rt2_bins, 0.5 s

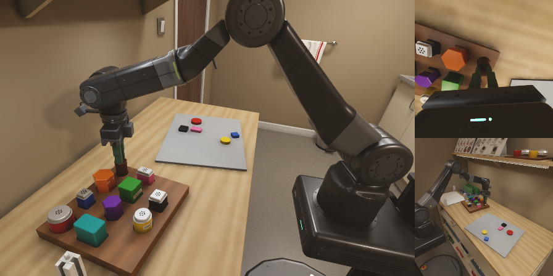R 720 33 88, 0 0 -100, 26 -97 0, 13. Camera 384 537 497, 13 -86 -50, -98 -20 8

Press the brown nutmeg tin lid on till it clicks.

0 127 128 116 128 128 128 226
